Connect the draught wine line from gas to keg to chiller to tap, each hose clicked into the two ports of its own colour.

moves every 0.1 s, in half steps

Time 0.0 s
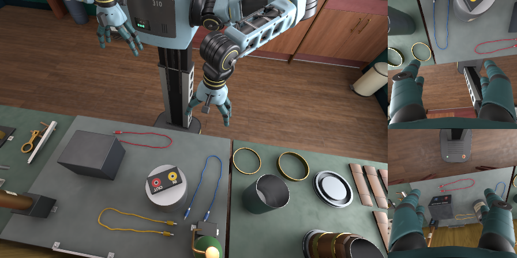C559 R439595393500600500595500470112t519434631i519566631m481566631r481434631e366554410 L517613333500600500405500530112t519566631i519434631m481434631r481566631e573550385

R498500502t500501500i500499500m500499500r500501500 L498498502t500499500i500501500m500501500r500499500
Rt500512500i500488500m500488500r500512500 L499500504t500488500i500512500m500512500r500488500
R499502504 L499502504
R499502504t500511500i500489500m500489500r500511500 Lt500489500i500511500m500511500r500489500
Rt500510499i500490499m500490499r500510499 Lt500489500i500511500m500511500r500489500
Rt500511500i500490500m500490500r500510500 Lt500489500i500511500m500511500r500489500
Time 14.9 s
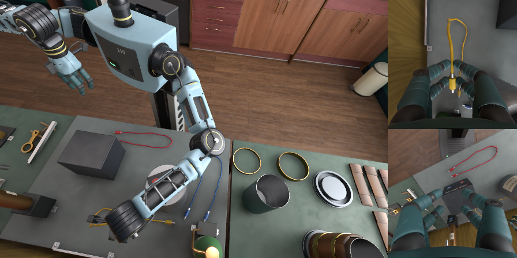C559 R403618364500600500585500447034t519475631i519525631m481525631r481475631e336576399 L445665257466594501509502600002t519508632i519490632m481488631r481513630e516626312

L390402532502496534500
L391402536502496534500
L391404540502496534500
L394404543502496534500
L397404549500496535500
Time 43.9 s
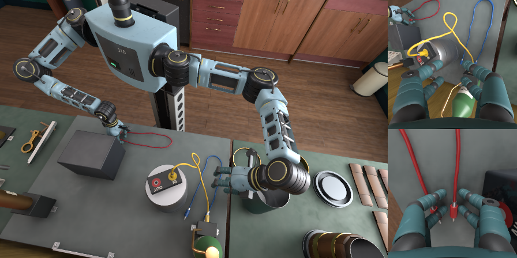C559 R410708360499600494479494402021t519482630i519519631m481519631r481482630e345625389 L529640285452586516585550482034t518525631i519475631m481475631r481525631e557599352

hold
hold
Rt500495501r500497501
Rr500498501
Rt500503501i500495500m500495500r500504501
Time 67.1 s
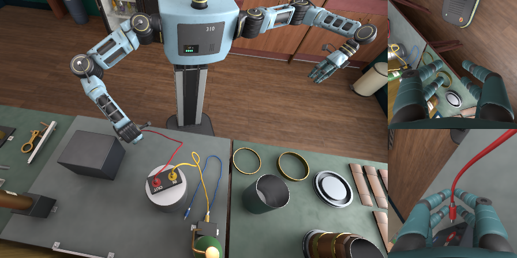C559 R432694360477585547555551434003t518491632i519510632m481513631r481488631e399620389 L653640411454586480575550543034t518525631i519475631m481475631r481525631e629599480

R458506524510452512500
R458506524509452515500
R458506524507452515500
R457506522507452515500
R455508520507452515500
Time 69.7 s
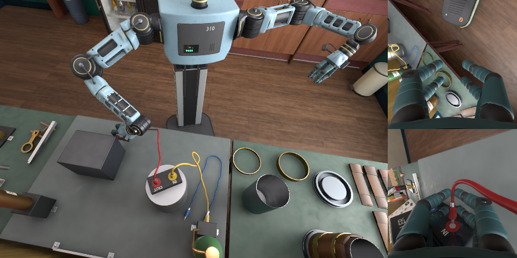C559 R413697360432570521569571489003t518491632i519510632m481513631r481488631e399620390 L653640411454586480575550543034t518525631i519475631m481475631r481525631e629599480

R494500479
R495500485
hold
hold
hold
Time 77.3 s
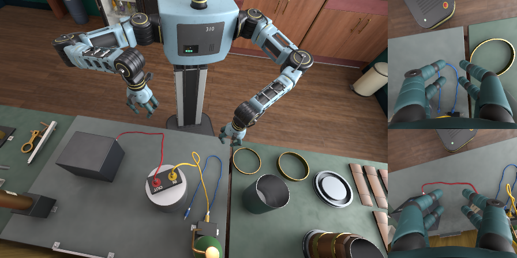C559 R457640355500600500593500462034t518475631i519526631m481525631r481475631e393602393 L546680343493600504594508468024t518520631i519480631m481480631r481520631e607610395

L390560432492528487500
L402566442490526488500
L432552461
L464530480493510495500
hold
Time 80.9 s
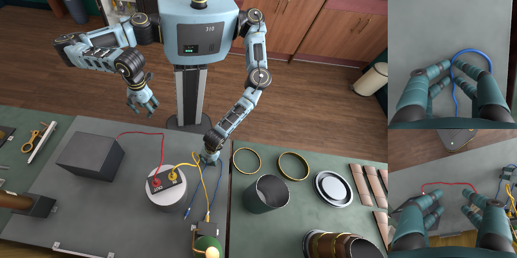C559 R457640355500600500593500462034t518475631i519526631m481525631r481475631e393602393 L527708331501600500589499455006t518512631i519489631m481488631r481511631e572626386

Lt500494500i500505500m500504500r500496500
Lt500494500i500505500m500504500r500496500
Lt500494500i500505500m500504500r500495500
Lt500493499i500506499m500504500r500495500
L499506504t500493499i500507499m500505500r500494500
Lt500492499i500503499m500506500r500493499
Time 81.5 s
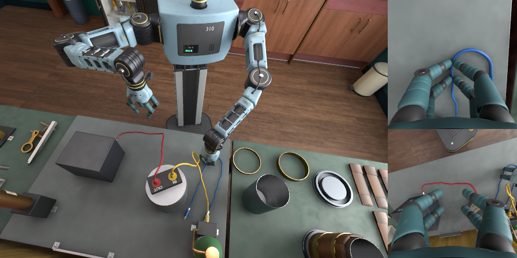C559 R457640356500600500593500462034t518475631i519526631m481525631r481475631e393602393 L527708331501600500589499455000t518508633i519491633m481492632r481508632e572625386

Lt500497499r500492499
Lt500495498i500505498r500494498
Lt500486493i500521490m500518490r500480490
Lt500476486i500534479m500532479r500467478
Lt500471480i500542468m500540468r500459467
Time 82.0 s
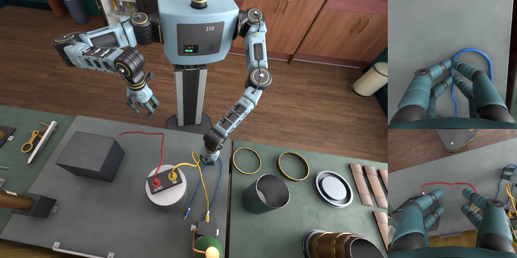C559 R457640356500600500593500462034t518475631i519526631m481525631r481475631e393602393 L527708331500600500589500455000t518504631i519492632m481494632r481507633e573625386

L502504510e506496501
L504494522e522490498
L509486539t500474482m500538469e545484500
L519478562500496502500
L530478586500494502500
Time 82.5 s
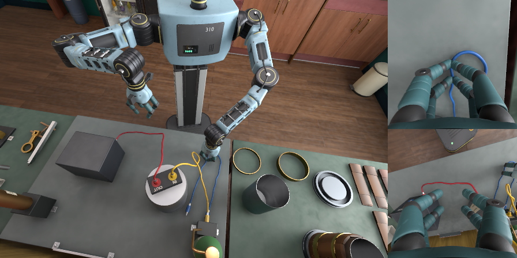C559 R457640355500600501593500462034t518475631i519526631m481525631r481475631e393602393 L528707336500600500589500455000t518502630i519493632m481495632r481506632e579623386

L540482611500492502500
L547488628502492500500
L551494637502492500500
L550498641502492500500e594490546
L550502643502492500500e586490550
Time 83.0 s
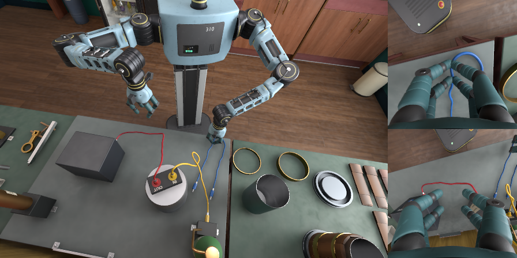C559 R457640355500600500593500462034t518475631i519526631m481525631r481475631e393602393 L538705362500600499592500461000t518502630i519493632m481495632r481505632e600621393

L548504644502492500500
L546510642502492500500
L540520643502492500500
L532532643504492501500
L521532618502492502500
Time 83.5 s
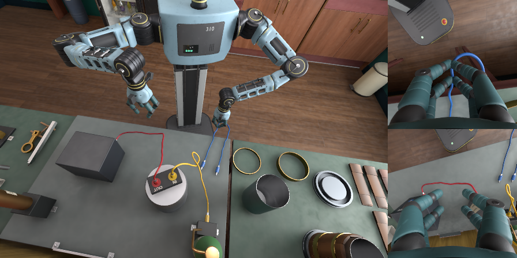C559 R457640355500600500593500462034t518475631i519526631m481525631r481475631e393602393 L546708390500600499594500465000t518502630i519493632m481495632r481505632e614622404

L512522577
L505510538502498500500
hold
hold
hold
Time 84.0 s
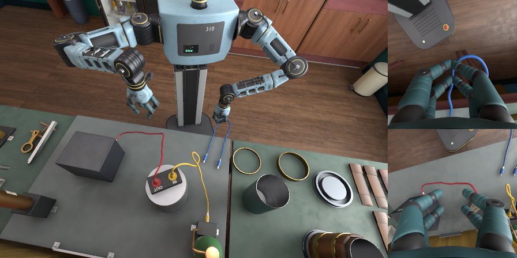C559 R457640355500600500593500462034t518475631i519526631m481525631r481475631e393602393 L547710397500600500594500467000t518502630i519493632m481495632r481505632e616624408

hold
hold
hold
L502500502
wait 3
R545502502 L502456500t501476484i500539470m500537470r500462470
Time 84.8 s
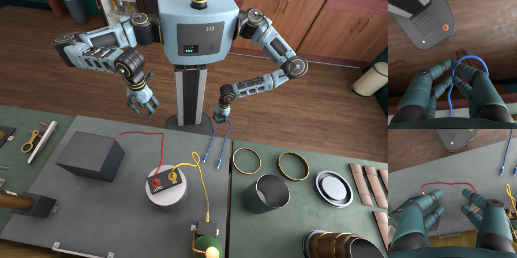C559 R457640355500600500593500462034t518475631i519526631m481525631r481475631e393602393 L547710397500600500594500467000t518502630i519493632m481495632r481505632e616624408

R588504503 L505412495t501486490i500528480m500527480r500473480e520454500
R620506501498498500500 L518386476500498500500t500506499i500504495m500502495r500498495e529434505
R635508502 L535384455t500517501i500484499m500483499r500517499
R636512502 L551398432t500521501i500481500m500479500r500521500
R636518502500498500500e609512419 L562414416t500518501m500481501r500519501
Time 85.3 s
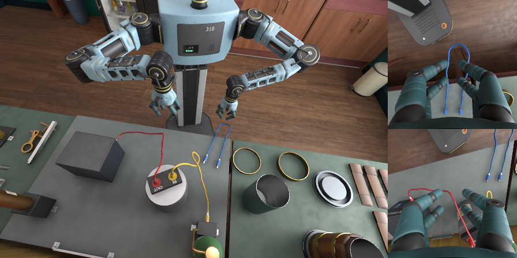C559 R481642355499600500593501463034t518475631i519526631m481525631r481475631e408605377 L553690389500600500595500468022t518520631i519481631m481481631r481519631e622613409

R632528501e612514431 L570428404t500509500m500490500r500510500
R630540499500498498500e612516443 L575436397t500503500m500497500r500503500
R623556494e606520455 L577442395500498500500
R616568491498498498500e600524466 L576444393
R606580489498496498500e595532477 L576446393
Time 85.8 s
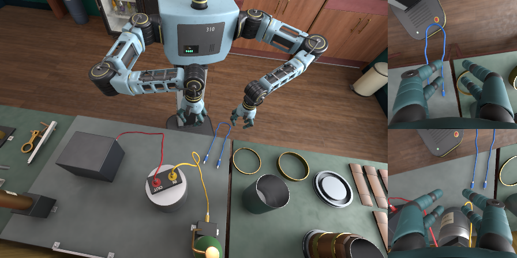C559 R506651353499600501593501464034t518475631i519526631m481525631r481475631e430608365 L568678367499600501595501468034t518525631i519475631m481475631r481525631e626605413

R597590487 L573450399
R587600484 L552464428
R580608480 L529480460
R566612474
R553616468498498498500
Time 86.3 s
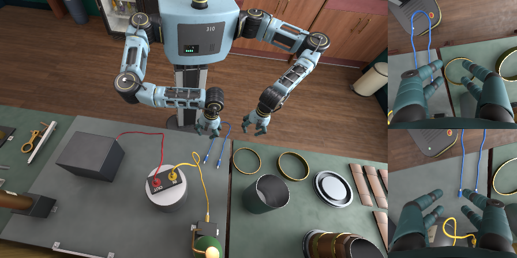C559 R523672349499600501594501465034t518475631i519526631m481525631r481475631e447616363 L576672356499600501595501469034t518525631i519475631m481475631r481525631e625602412

R531622460 L498498500
R514618455498496498500
R502586463
R496548478
hold
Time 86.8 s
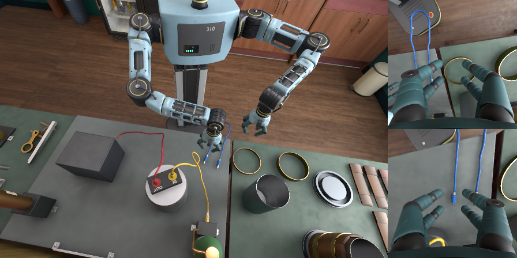C559 R527690342499600500594501467034t518475631i519526631m481525631r481475631e455624365 L576672356500600501595501469034t518525631i519475631m481475631r481525631e625602412

R496506499
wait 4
R496498501 L496498501
hold
hold
L496498503
R496500503
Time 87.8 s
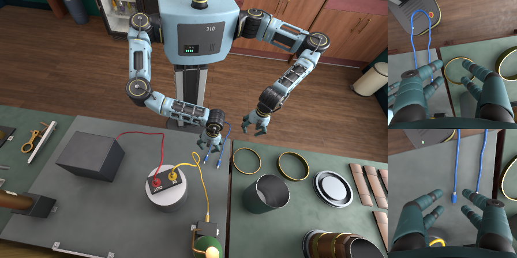C559 R526690341499600500594501467034t518475631i519526631m481525631r481475631e454624365 L576672356500600501595501469034t518525631i519475631m481475631r481525631e625602412

hold
hold
R500526490504506497500t500503500i500497500m500496500r500504500
R503552481505512495500t500512496i500484495m500483495r500517495
R503576483505514495500t500504499i500494499m500494499r500506499e524526512
R502584489503512495500t500513496i500481494m500481494r500519494
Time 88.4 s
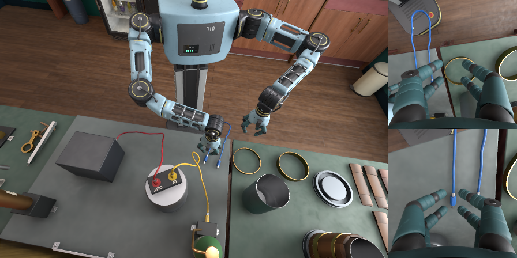C559 R527697339501600502593500463018t518483629i519517628m481516629r481484629e456627366 L576672356500600501595501469034t518525631i519475631m481475631r481525631e625602412

R500574498t500495502i500505502m500506502r500494502
R498554502i500507503
R496532503
Ri500506502m500506502r500494502
hold
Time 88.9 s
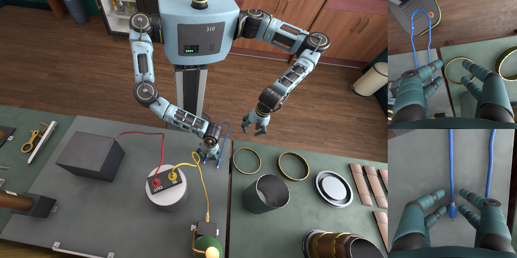C559 R527708339502600503591499460027t518478631i519521631m481521630r481480631e459631368 L576672356500600501595501469034t518525631i519475631m481475631r481525631e625602412

hold
hold
hold
Rt500505500i500495500m500495500r500505500
hold
Ri500495500m500495500r500505500
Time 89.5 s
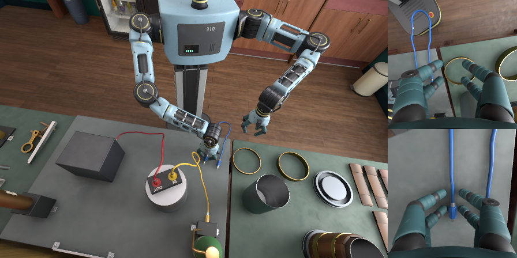C559 R527708339502600503591499460020t518482631i519518631m481518631r481482631e459631369 L576672356500600501595501469034t518525631i519475631m481475631r481525631e625602412

Rt500505500i500495500m500495500r500505500
Rt500505500i500495500m500495500r500505500
Rt500505500i500495500m500495500r500505500
Rt500505500i500495500m500499500r500501500
Rt500505500i500495500m500500499
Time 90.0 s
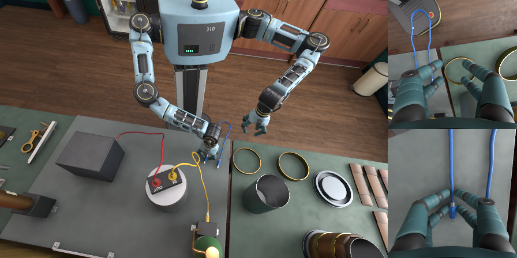C559 R527708339502600503591499460007t518489631i519512631m481515632r481485632e459631369 L576672356500600501595501469034t518525631i519475631m481475631r481525631e625602412

Rt500505500i500495500m500500499r500500499
Rt500505500i500495500
Rt500505500i500494500
Rt500506500
Rt500504499
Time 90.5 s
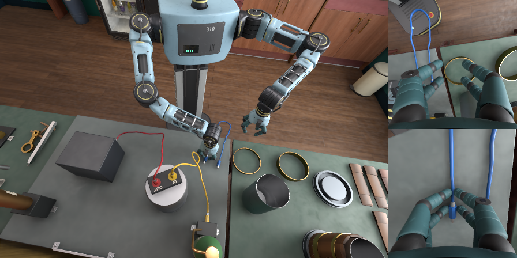C559 R527708339502600503591499460003t518492633i519510633m481516631r481484631e459631369 L576672356500600501595501469034t518525631i519475631m481475631r481525631e625602412

Rt500513494i500481491m500484494r500516494
Rt500523486i500467479m500469484r500531484
Rt500530480i500458468m500461474r500539474
R498474502
R498430502
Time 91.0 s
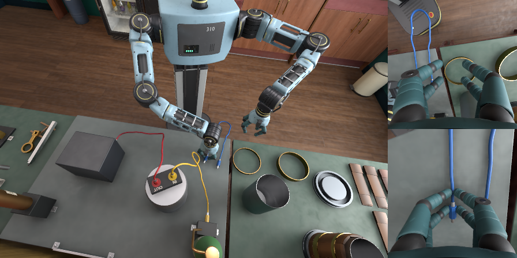C559 R527706339502600503591499460002t518492633i519510633m481513631r481488630e458631368 L576672356500600501595501469034t518525631i519475631m481475631r481525631e625602412

R498414502
R498434500r500537475
R498466502
hold
hold
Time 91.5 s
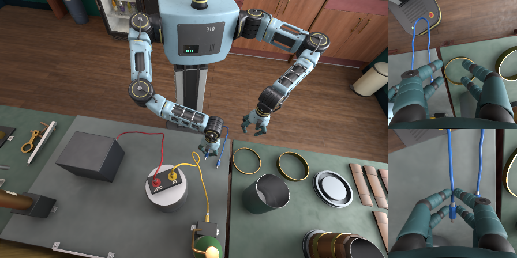C559 R527696339502600503592499460002t518492633i519510633m481513631r481488631e456627366 L576672356500600501595501469034t518525631i519475631m481475631r481525631e625602412

hold
R461490529 L464504472
R423482557 L431508443
R392476576e375490504 L400514420502502500500
R377474585 L387518413502502498500
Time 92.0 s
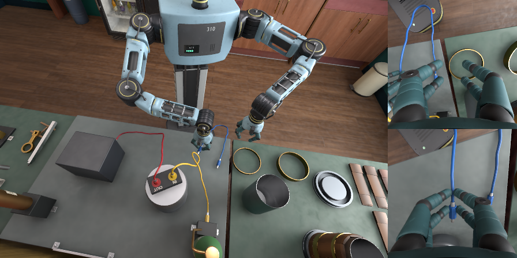C559 R516694347503600502591498460002t518492633i519510633m481513631r481488631e444626366 L566674347500600502595501468034t518525631i519475631m481475631r481525631e618603403

R376472589 L386528417502502498500e388518406
R384474588502500502500 L390544428e384526419
R416480566 L400570451500502500500e394538440
R452488539 L414586473500502500500e405548456
L441572490
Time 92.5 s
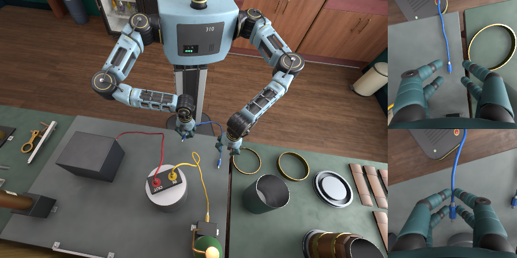C559 R498690360503600502591498460002t518492633i519510633m481513631r481488631e423623372 L545686335501600504594500467034t518525631i519475631m481475631r481525631e597609388

L469544499
hold
hold
hold
hold
hold
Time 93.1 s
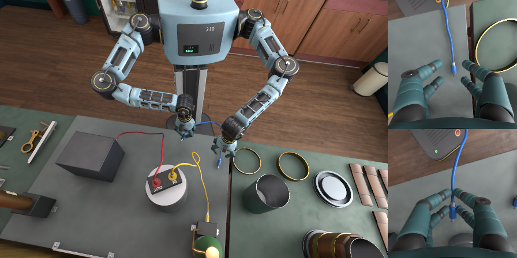C559 R498690360502600503591499460002t518492633i519510633m481513631r481488631e422623372 L543689335501600503594500467034t518525631i519475631m481475631r481525631e593612387

hold
R502498502 L502498502
hold
L502498502
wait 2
R500500502 L499528496500494500500t500498499i500504499m500504499r500496499
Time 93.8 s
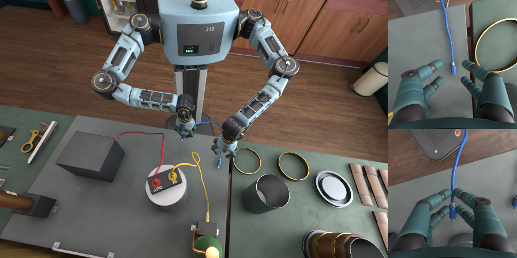C559 R498689360502600503591499460002t518492633i519510633m481513631r481488631e422623372 L543690335501600503594500467034t518525631i519475631m481475631r481525631e593612387

L498560490500490500500t500489497i500517495m500517495r500483495
L498584490498488500500t500496500i500506499m500506499r500494499
L499590496498488500500t500488496i500519493m500519493r500481493
L500576500498490500500t500504502i500494502m500494502r500506502
L501556504t500504502
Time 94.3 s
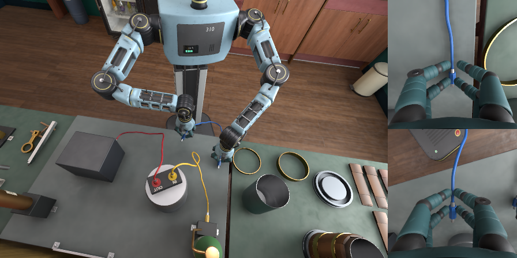C559 R498690360502600503591499460002t518492633i519510633m481513631r481488631e422623372 L543705333500600503597500474014t518517629i519487628m481487628r481513628e587620387

L501534504
Lm500494502
Li500497501m500497501r500503501
hold
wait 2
Lt500494500i500505500m500505500r500495500
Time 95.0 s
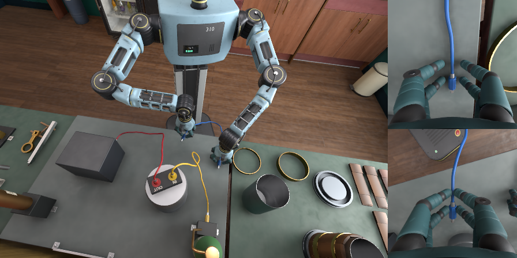C559 R498690360502600503591499460002t518492633i519510633m481513631r481488631e422623372 L543708333500600503597500475027t518522631i519478631m481478631r481522631e586622388

hold
hold
Lt500494500i500505500m500505500r500495500
Lt500494500i500505500m500505500r500495500
Lt500494500i500505500r500495500
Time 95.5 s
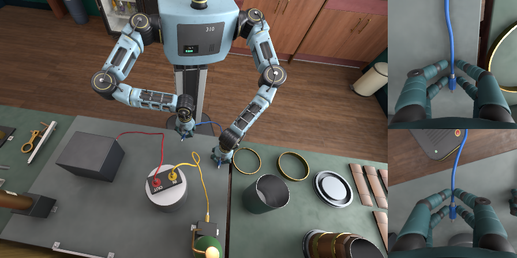C559 R498690360502600503591499460002t518492633i519510633m481513631r481488631e422623372 L543708333500600503597500475012t518513631i519485631m481485631r481515631e586622388

Lt500494500i500505500m500499500r500499500
Lt500494500i500505500m500499500r500500499
Lt500494500i500505500
Lt500493500i500506500
Lt500492499i500507499
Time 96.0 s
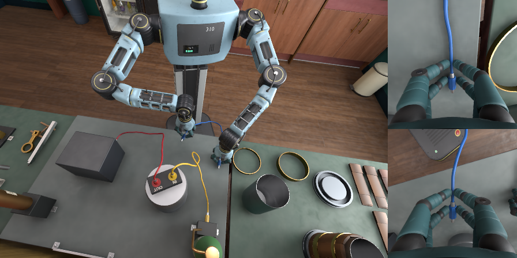C559 R498690360502600503591499460002t518492633i519510633m481513631r481488631e422623372 L543708333500600503597500475004t518508632i519488632m481484631r481515631e586622388

Lt500492496i500511496m500509497r500492498
Lt500481489i500527486m500525489r500477490
Lt500472482i500539473m500537478r500465479
L500476502t500469479i500542469m500539474r500463475
L500432502e521460494
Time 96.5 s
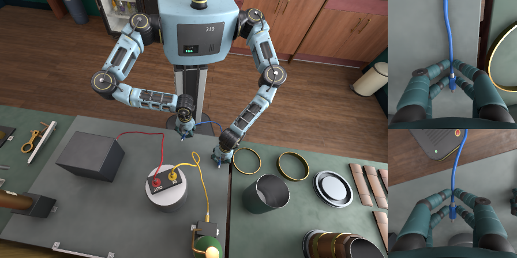C559 R498690360502600503591499460002t518492633i519510633m481513631r481488631e422623372 L543707333500600503597500475003t518507633i519488632m481487631r481513630e586622388

L500414502
L500432502
hold
hold
hold
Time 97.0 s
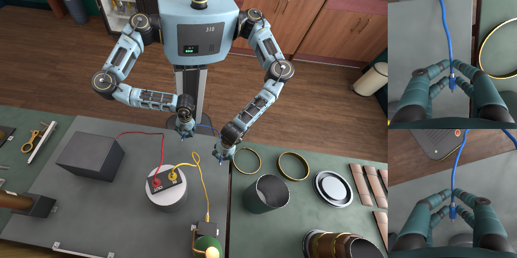C559 R498690360502600503591499460002t518492633i519510633m481513631r481488631e422623372 L543696333500600503597500475003t518507633i519488632m481487631r481513630e590616387

hold
L501498504
hold
R498476500500494500500 L499474508500496500500
R493436497498482500500 L497430515500490500500
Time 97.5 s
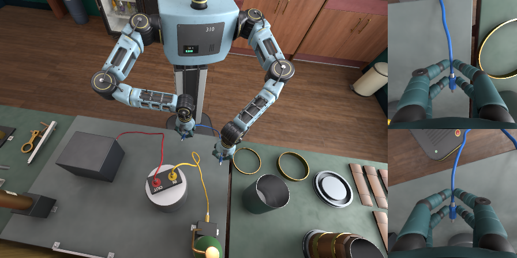C559 R498689360502600503592499460002t518492632i519510633m481513631r481488631e422623372 L543696334500600503597500475003t518507633i519488632m481487631r481513630e591615387

R489398494498472500500 L496390521498484500500
R485376495498466500500 L492366526498482500500
R481368493498464502500 L493358530498480500500e531432505
R476366492498464502500e483440495 L492354534500478500500e529430505
R467370486498462502500e480438500 L489358543500478500500e524432510
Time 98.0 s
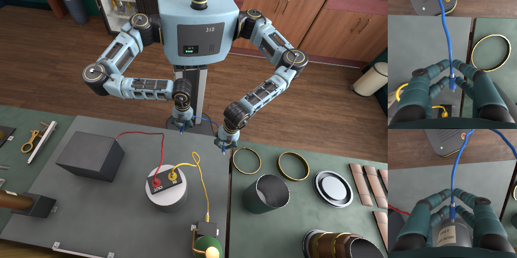C559 R495666358501600502598499481002t518492632i519510633m481513631r481488631e419614370 L542671338500600501599500488003t518507633i519488632m481487631r481513630e598604388

R455376478498462500500e471440507 L485362553500478500500e522436510
R439388468498462500500 L480374571500478500500e523440516
R424402459496462501500 L473388590500478500500
R428426462498470500500 L468404607500480500500
R451456474498480502500 L467420622502480500500
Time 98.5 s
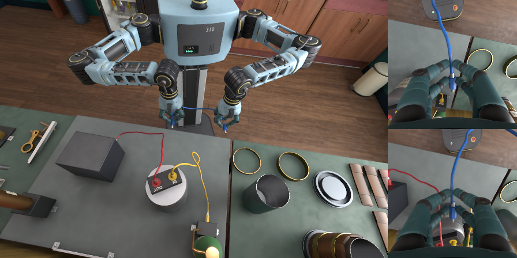C559 R483645352502600500600498506002t518492632i519510633m481513631r481488631e410604374 L537647352499600500600501503003t518507633i519488632m481487631r481513630e603592392

R476480490 L472440607502482500500
L484464570
L494484536502494500500
hold
hold
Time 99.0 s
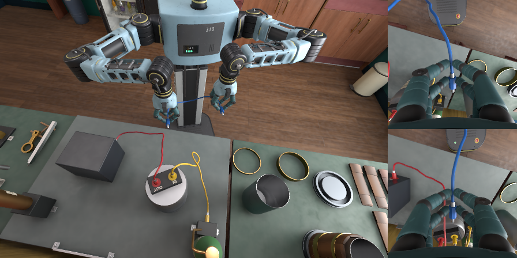C559 R480642350501600500599499510002t518492632i519510633m481513631r481488631e409603375 L534639365500600500599500511003t518507633i519488632m481487631r481513630e605588393

R500498502 L499498504
hold
L501498504
L501498504
R503498504 L501498504
hold
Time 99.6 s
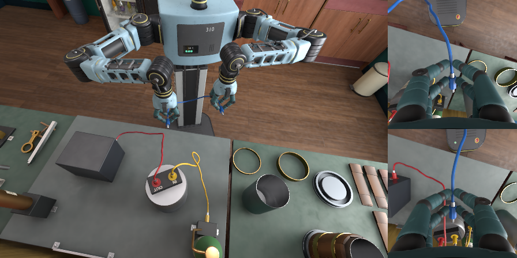C559 R480642350500600500599500510001t518492632i519509633m481513631r481488631e409603375 L534639366500600500599500511003t518507633i519488632m481487631r481513630e605588393

L501498504
hold
hold
B501498499
B503491496
B505481492
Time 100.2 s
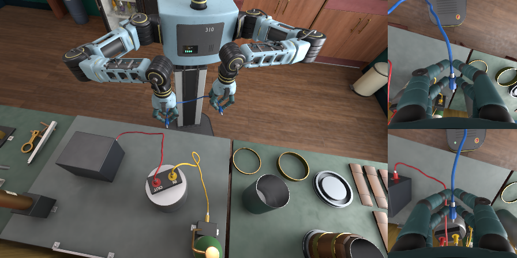C559 R478642350500600500600500509001t518492632i519509633m481513631r481488631e407603375 L532639365499600500599501510003t518507633i519488632m481487631r481513630e603588392

Lt500470480 B508470488
B510461484
B512453480
R494500501 B513448478
B515443476
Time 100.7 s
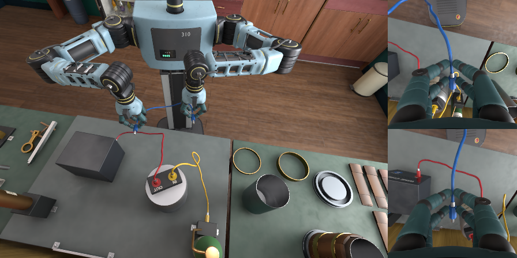C559 R446642342500600500600500502001t518492632i519509633m481513631r481488631e381603373 L501639353500600500600500503003t518507633i519488632m481487631r481513630e578588377

B515440475
B516439474
B515440475
B515441476
B514445477
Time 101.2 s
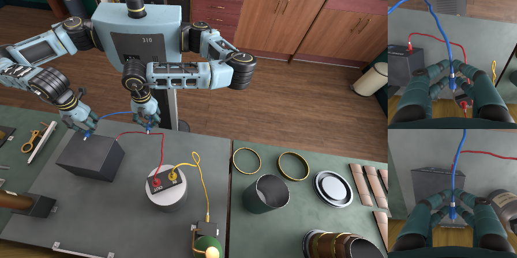C559 R404642335501600500600499493001t518492632i519509633m481513631r481488631e342603372 L459639341500600501600500493003t519507632i519488633m481487631r481513630e539588357

B513451479
B511459482
B509467486
B506476490
B504485494
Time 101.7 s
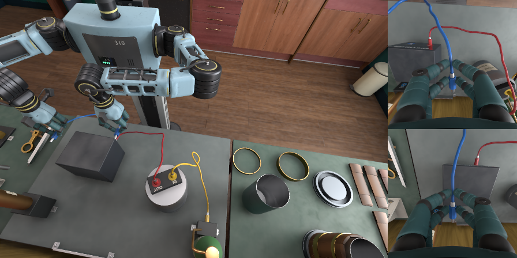C559 R379642333501600500599499487001t518492632i519509633m481513631r481488631e317603373 L435639336500600501599500488003t519507632i519488633m481487631r481513630e513588347

hold
hold
hold
hold
hold
